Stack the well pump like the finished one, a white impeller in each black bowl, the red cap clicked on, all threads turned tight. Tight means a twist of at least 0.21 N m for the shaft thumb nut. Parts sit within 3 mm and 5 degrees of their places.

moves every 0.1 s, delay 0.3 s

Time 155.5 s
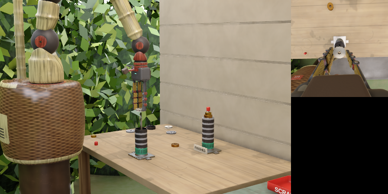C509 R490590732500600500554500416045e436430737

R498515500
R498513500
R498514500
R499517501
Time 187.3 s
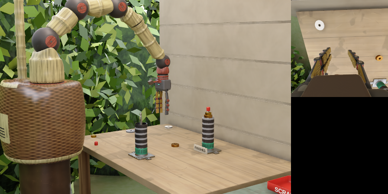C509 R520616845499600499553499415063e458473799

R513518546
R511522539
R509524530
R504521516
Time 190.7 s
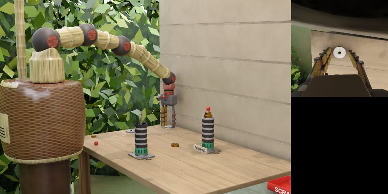C509 R530643878500600500567500425063e461522816

R499498498
hold
hold
hold
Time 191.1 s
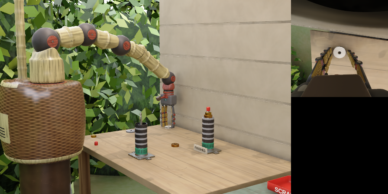C509 R530643878500600500567500425054e460522816

hold
R499497498500500500497
R499497498500500500497
hold
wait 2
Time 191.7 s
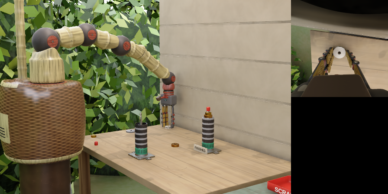C509 R530643878500600500567500425045e460522816

hold
R498489495
R497480491
R495471480501499500500
R489470466500498501500
R487470456500498500500
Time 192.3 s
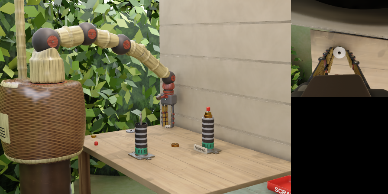C509 R530641877500600500567499425045e460521816

R486474450500497500500
R486477447500496501500
R486479447499496501500
R486480447499496501500
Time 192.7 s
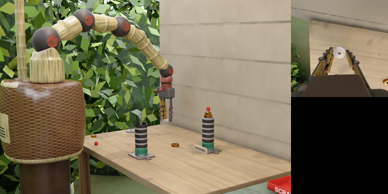C509 R526629863501600501569500427045e460497810

R486481446499496501500
R486480446499496501500
R486480446499496501500
R486480446499496501500
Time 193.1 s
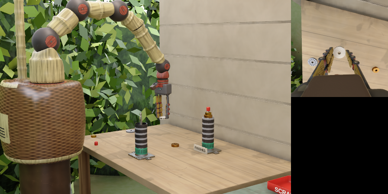C509 R520621841501600501573500432045e459477799

R485481446499496501500
R486480447499496500500
R486480447499496500500
R486480446499496501500
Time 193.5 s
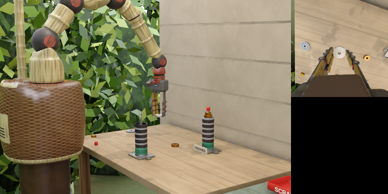C509 R513613818500600501577500436045e456463787

R486481446499496501500
R486481447499496500500
R485481447499496500500
R486480447499496501500
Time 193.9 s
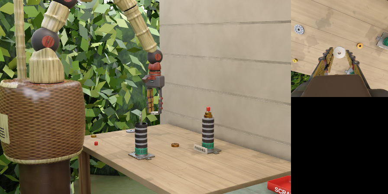C509 R507605795500600501581500441045e451451773

R486480447499496501500
R486481447499496501500
R485481447499496500500
R485482447499496500500
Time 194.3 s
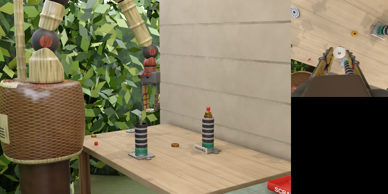C509 R501597773500600501584500446045e445441760

R486484447499496500500
R487487450499497501500
R488490454499498501500
R490494466
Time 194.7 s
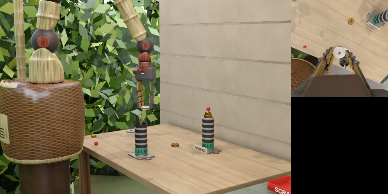C509 R495590750501600501587500451045e438433747

R494497478499499500500
R497499490
R498499497
hold
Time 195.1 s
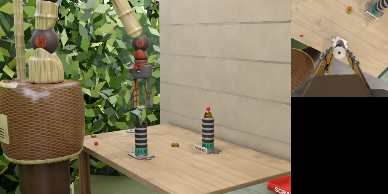C509 R490587733500600501588500453045e433430738

hold
hold
hold
R498498501
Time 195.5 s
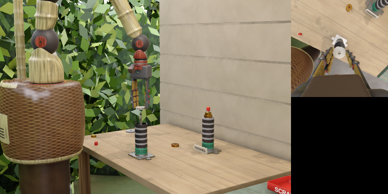C509 R490587731500600500589500454045e433430737

R498499502
hold
hold
hold
R499502500
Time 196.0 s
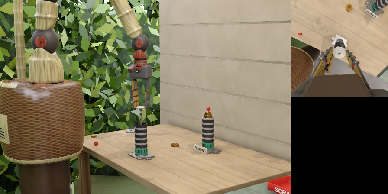C509 R489587732500600500589500454045e433430737

R498507500
R498511500
R499512500
R499514500
R498517500
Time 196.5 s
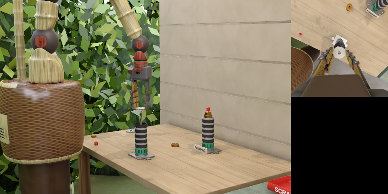C509 R489589732500600500589500454045e434431737

R498516500
R498513500
R498512500
R498513500
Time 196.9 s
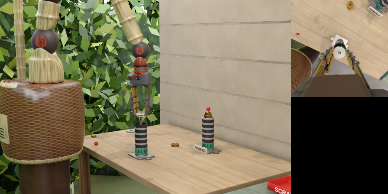C509 R490596732500600500589500454045e439435736

R498511500
R498508501500500500511
hold
hold
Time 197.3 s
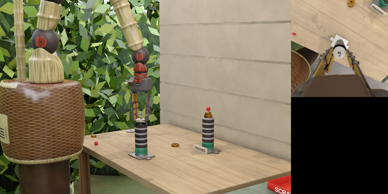C509 R490602731500600500589500454045e443439736

hold
hold
hold
hold
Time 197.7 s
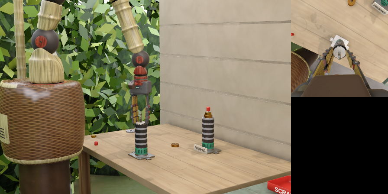C509 R489605732500600500589500454049e444441736

hold
R499490500
R499479501
R498467504500501500500
R496462510
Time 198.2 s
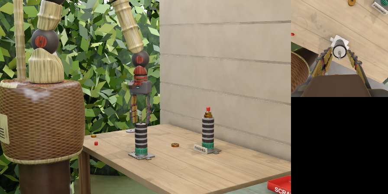C509 R489605732500600500589500454056e444441736

R495471524500501500500
R494487537
R493504547
R493513552500501500500
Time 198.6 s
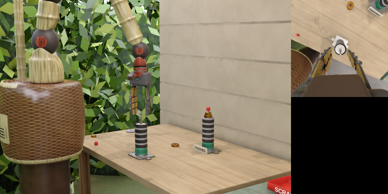C509 R489593734500600500588500453056e437433737

R491518554
R490517554501501500500
R490517554501501500500
R491517554501501500500
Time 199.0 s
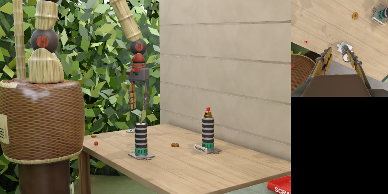C509 R487593752500600499588500452056e435433747

R491517554501501500500
R491517554501502500518
R491517555
R491518555502501500500
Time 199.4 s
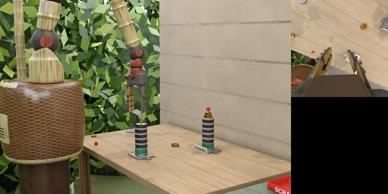C509 R484600776500600499587499451056e439438762

R491518554502501500500
R491517553
R492517553501501500500
R492517554
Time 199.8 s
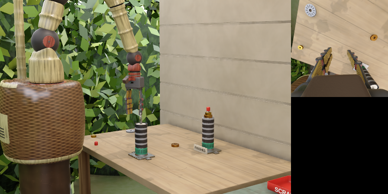C509 R481608799500600499586499449057e440445777

R492517554502501500500
R493517553502501500500
R493520552501501500500
R492522550501501500500
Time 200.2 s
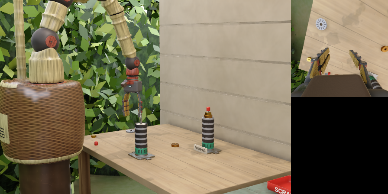C509 R477616823500600499585499448074e440454792

R493526544
R495528534
R497524519
R499516507502501499500
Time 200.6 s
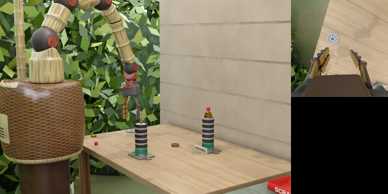C509 R474624846500600499584500446074e438465807

R499508500
R499501498501500500500
R500498499
hold
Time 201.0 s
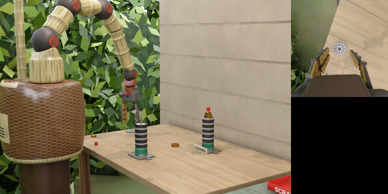C509 R473635856500600499584500446074e438475814

hold
hold
hold
hold
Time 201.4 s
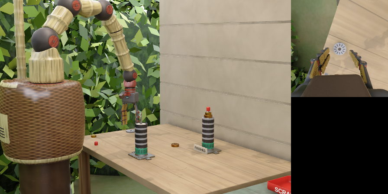C509 R473635856500600500584500446074e438476814

R500498497
R501498497
hold
hold
hold
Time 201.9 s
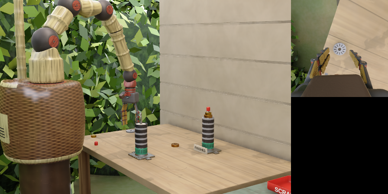C509 R473636856500600500584500446074e438476814

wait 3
R500504500500501500500
R500511500500502500500
R499516500500502500500
R499516500501502500500
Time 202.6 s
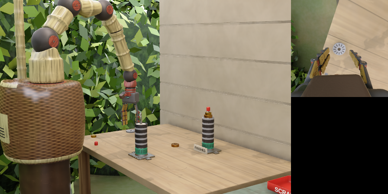C509 R473636855500600500584500446074e439476814

R500512499501502500500
R500506498
R499501498
hold
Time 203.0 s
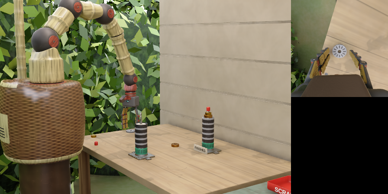C509 R473642856500600500582500443074e440481816

hold
R500498499500500500478
hold
hold
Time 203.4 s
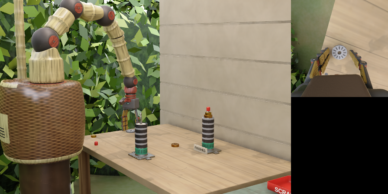C509 R473644856500600500582500442074e440483816

hold
hold
hold
hold
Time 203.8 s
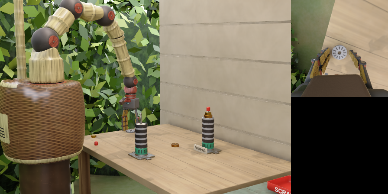C509 R473644856500600500582500442069e440483816

hold
R500498499500500500496
hold
hold
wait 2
